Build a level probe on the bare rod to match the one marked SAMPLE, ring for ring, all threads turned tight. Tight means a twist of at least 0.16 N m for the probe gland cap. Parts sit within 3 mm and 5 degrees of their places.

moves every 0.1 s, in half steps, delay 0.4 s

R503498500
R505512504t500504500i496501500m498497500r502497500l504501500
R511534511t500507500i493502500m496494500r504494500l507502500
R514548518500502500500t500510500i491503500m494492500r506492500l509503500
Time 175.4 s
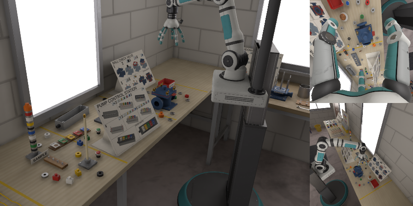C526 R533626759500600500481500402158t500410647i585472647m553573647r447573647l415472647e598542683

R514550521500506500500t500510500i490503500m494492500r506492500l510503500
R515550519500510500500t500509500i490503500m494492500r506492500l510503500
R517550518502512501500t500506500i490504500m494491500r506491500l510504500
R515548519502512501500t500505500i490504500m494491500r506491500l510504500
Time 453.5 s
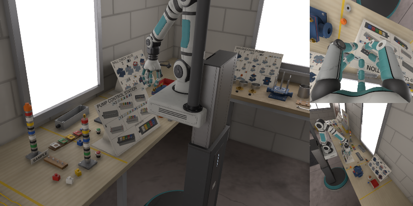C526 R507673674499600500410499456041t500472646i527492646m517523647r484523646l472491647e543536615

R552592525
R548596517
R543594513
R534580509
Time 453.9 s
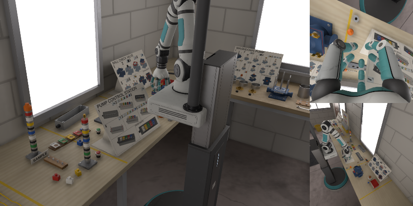C526 R520691682500600499410499457041t500472646i527492646m517523647r484523646l472491647e538540634

R526562505
R514534501
hold
hold
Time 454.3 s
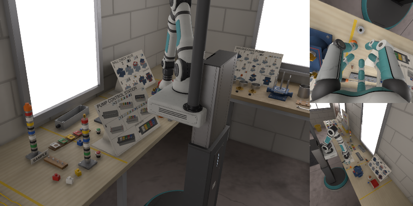C526 R529710685500600499410500456041t500472646i527492646m517523647r484523646l472491647e536551655

hold
R501498498500502500500
hold
R506510499
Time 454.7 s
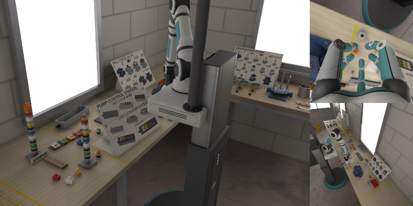C526 R531715686500600500410500456041t500472646i527492646m517523647r484523646l472491647e536554660

R512528497
R518544493
R522558492
R519564492
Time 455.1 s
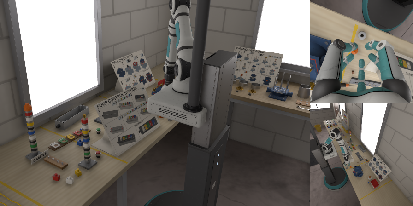C526 R531715686500600500410500457041t500472646i527492646m517523647r484523646l472491647e536554661

R512562494
R507552498
R504540498
R501526498t500503500i497500500m498498500r501498500l504501500
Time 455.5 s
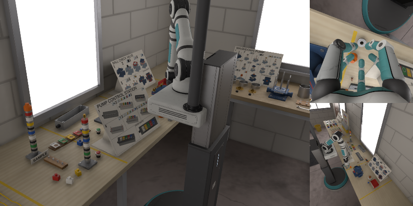C526 R535727684500600500410500457041t500472646i527492646m517523647r484523646l472491647e537564672

R500514497t500505500i496501500m497496500r502497500l505501500
R498506499i496501500l505501500
Rt500505500i496501500m497496500r502497500l505501500
R501504498t500505500i496501500m497496500r502497500l505502500
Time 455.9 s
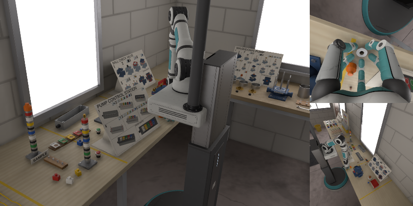C526 R536737684500600500410500457040t500472646i527492646m517523647r484523646l473492647e537573679

Ri496501500r502497500
Rt500499500i495501500m499500500r502496500l505502500
R500492497t500499500i501500500l500500499
R500470497t500501499i498500499m499499499r500499500l502500499
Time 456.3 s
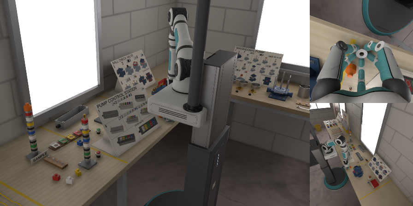C526 R536737684500600500410500457030t500478647i522493646m514519647r486520646l478493647e537573679

R493440499t500508497i490503495m494491495r505493496l510503495
R484412501t500514493i482506490m489485490r510487490l518506490
R474398500500498500500t500517491i477507487m486481487r513482487l523508486
R467396500
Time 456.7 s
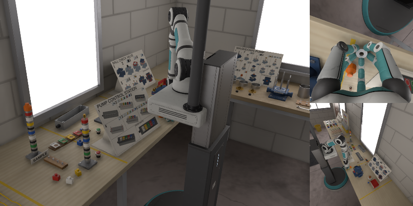C526 R536735684500600500410500457029t500478647i522493647m514519647r487517647l479493647e537570677

R462398496t500515492
R459400494
R456402488
R452404483
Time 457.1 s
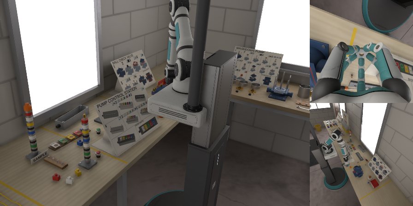C526 R530714684500600500410500457024t500481646i520494646m513517646r488516645l481494646e536553659

R449408478500498500500
R444412471
R437420464
R432432454
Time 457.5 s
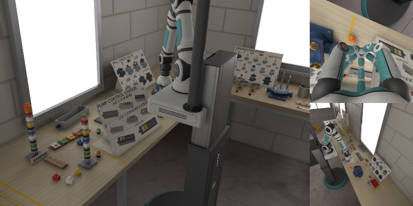C526 R521693682500600500410501457024t500480646i520494646m513517646r488516645l481494646e538541635

R429446445
R425458437499498502500m486483488r512484488
R426470430
R426478425
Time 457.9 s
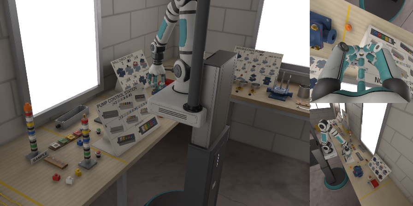C526 R507675674501600501410501456024t500480646i520494646m513517646r488516645l481494646e542536616

R426482422
R428484419
R430484418
R434486416496498502500
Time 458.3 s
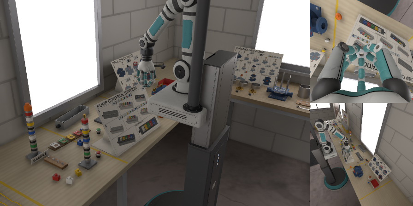C526 R491668659501600501411501455024t500481646i520494646m512517646r488516645l481494646e546536609

R436488413
R439488412i478505488m485484488l521509487
R440488411
R443490407
